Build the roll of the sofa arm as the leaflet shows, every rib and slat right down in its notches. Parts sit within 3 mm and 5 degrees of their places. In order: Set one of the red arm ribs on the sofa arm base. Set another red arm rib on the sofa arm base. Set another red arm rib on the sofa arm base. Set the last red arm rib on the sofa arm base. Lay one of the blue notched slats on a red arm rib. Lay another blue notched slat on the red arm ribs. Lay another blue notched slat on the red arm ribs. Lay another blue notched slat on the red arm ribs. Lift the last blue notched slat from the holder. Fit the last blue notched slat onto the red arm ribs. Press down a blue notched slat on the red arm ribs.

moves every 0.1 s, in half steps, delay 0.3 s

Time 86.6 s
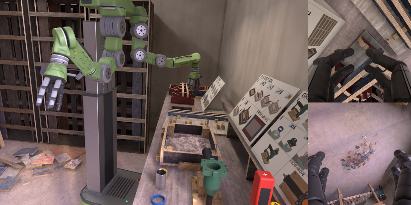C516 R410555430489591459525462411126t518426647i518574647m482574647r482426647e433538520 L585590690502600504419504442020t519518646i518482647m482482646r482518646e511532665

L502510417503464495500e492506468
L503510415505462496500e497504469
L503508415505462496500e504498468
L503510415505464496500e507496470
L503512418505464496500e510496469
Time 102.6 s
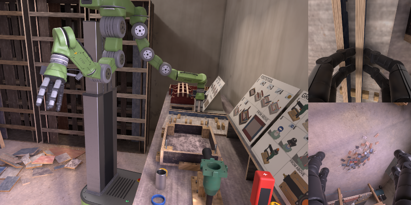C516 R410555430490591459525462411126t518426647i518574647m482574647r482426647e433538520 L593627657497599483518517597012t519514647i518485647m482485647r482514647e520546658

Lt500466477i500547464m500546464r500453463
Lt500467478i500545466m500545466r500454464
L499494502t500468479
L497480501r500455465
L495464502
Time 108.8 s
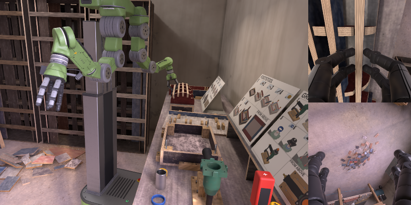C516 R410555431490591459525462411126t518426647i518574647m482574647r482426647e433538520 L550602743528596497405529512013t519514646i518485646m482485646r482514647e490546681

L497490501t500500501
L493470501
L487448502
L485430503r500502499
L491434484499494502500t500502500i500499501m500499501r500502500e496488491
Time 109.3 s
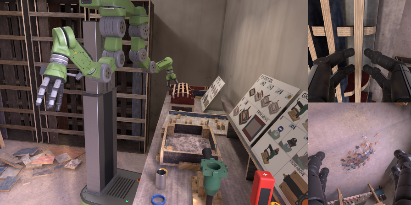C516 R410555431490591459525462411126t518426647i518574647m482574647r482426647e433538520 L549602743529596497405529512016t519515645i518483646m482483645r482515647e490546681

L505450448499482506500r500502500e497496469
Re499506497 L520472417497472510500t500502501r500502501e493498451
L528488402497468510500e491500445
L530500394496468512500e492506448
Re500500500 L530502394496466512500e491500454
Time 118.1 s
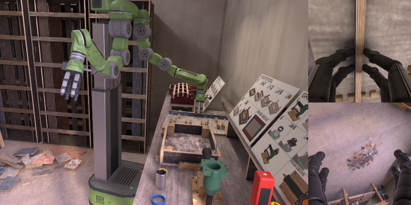C516 R414555466490591459525462411126t518426647i518574647m482574647r482426647e437539555 L591627648497598483482483403012t519512647i518485647m482485647r482512648e522540676

L499494502
L497480501r500458467
L496464503t499470480
L485444503500502500500
L472428505500504500500
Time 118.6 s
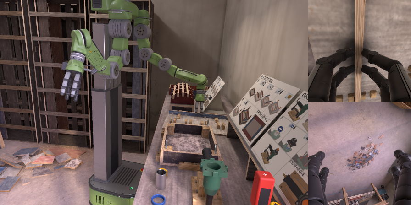C516 R414555466490591459525462411126t518426647i518574647m482574647r482426647e437539555 L591627648497599483482483403007t519509645i518487646m482486645r482509645e522540677

L461414509499508502500
L453404511499510502500e454488514
L450400512499510502500
L450402512498510504500
L458406523498514504500
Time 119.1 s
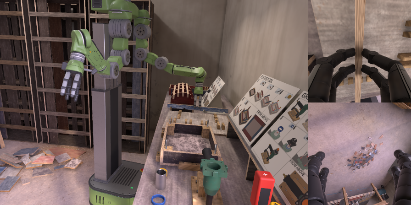C516 R414555466490591459525463411126t518426647i518574647m482574647r482426647e437539555 L586611648497598483479483404007t518510645i518487646m482486645r482509645e514537678

L466414538498522504500
L484440559499530506500
L502466576499536506500e518486517
L515486585497540505500e529494518
L521496588498540504500e535494519
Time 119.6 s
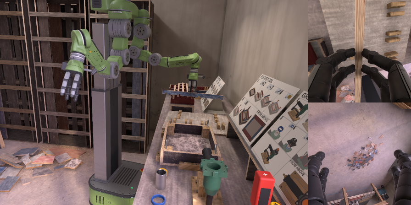C516 R414555466490591459525463411126t518426647i518574647m482574647r482426647e437539556 L574586653495598482468481407007t518510645i518487646m482486645r482509645e502531682

L523498588498540504500e537494520
L521500587498538504500
L521498587499538502500
L520498586499538502500
L520498586499538502500e540482524
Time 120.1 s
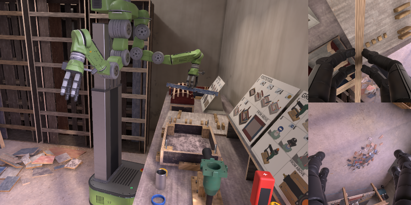C516 R414555466490591459525462411126t518426647i518574647m482574647r482426647e437539555 L577582674486598483438478424007t518509645i518487646m482486645r482509645e509528687

L521498584499538502500e540476526
L522498585499538502500e540478526
L520500586501538503500t500470481i500546465r500458468e539482528
Re500498500 L520498586501540503500e539488528
Re502496501 L521498584501540503500e539494528
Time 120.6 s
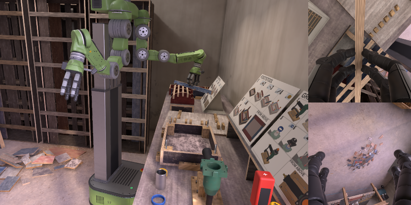C516 R414555466490591459525462411126t518426647i518574647m482574647r482426647e437539555 L582582697478597487417475451007t518509645i518487646m482486645r482509645e519524694

L521498584502538501500
L521498584502538501500
L521500584499538502500
L519506578499536502500
L514530558502528501500
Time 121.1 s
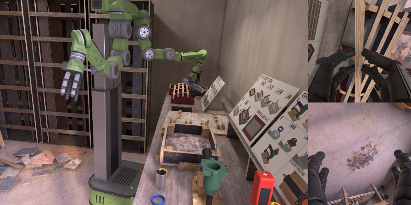C516 R414555466490591459525463411126t518426647i518574647m482574647r482426647e437538556 L587582720472596496406471484007t518509645i518487646m482486645r482509645e530521703

Re500498500 L509552534503516499500e512520511
L503554515502508496500
L502540505
L498522499
L498506499
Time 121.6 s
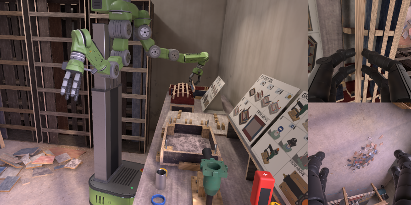C516 R414555467490591459525462411126t518426647i518574647m482574647r482426647e437538556 L591588737469595503406469510007t518509645i518487646m482486645r482509645e538523710

Lm500546464
hold
L498500499e503490499
L497504501501500498500e496496498
L495506502500500496500
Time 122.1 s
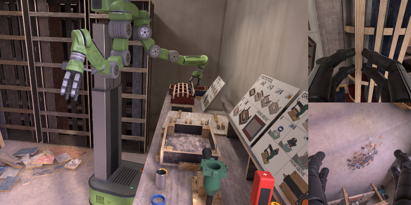C516 R414555467490591459525462411126t518426647i518574647m482574647r482426647e437538556 L591594738470595504405470511007t518509645i518487646m482487645r482509645e537526710

L492512502499500493500
L494512503
L492516502
L492518502
L495518502
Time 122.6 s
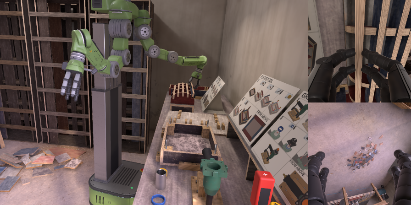C516 R414555467490591459525462411126t518426647i518574647m482574647r482426647e437538556 L591596738474596504404474511007t518509645i518487646m482487645r482509645e535527710

L496518503t500471482i499547464r499458469
L496516503
L496514503
hold
L497514501500500500500
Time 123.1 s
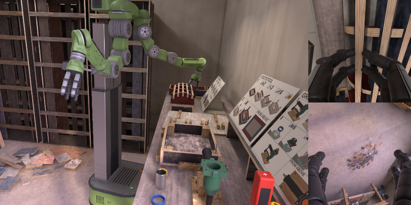C516 R414555466490591459525462411126t518426647i518574647m482574647r482426647e437538556 L590600738474596504404474511007t519510645i518487645m482487645r482510645e534529710

hold
hold
L499504502
L499494502
L501484503
L501476503
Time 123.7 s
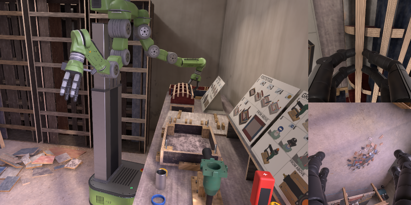C516 R414555466490591459525463411126t518426647i518574647m482574647r482426647e437538556 L590601738475597504404475511007t519510645i518487645m482487645r482510645e534529710

L502472501
L500476500
hold
L497496501
hold
